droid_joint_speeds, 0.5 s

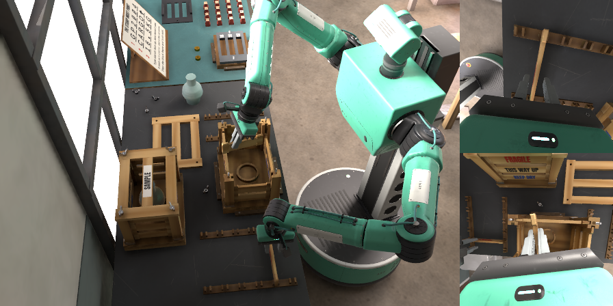R joints 133 11 -121 93 -67 65 74, 619 -4 267, 34 -2 -94, -6 -100 0, 8. L joints 106 51 -113 97 98 -78 -62, 610 314 84, 0 0 -100, 96 -26 0, 30. Torso joints 542. Base. Camera 980 956 1472, -21 -60 -77, -93 36 -2

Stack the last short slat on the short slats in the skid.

[-0.06, -0.43, 0.03, -0.36, 0.12, 0.15, 0.42, 1.00, 0.00, 0.00, 0.00, 0.01, 0.00, 0.01, 0.00, 0.73, 0.000, 0.000, 0.000, 0.000]
